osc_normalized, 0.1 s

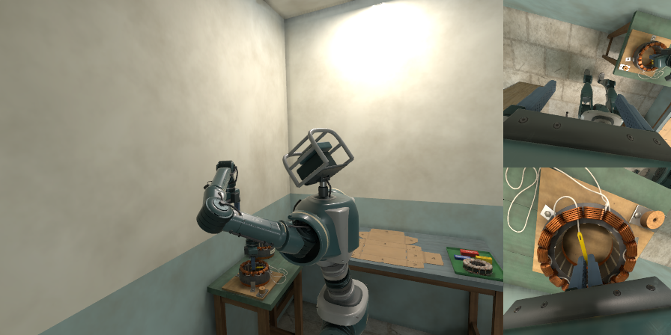R 463 -158 88, 1 0 -100, -53 85 0, 5. L 351 201 466, 0 0 -100, 0 -100 0, 110. Base. Camera -259 1061 791, 50 -86 -11, -87 -49 -5

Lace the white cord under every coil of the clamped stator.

[0.011, 0.001, 0.000, -0.001, 0.002, -0.104, 1.00, 0.000, 0.000, 0.000, 0.000, 0.000, 0.000, -1.00, 0.000, 0.000, 0.000]
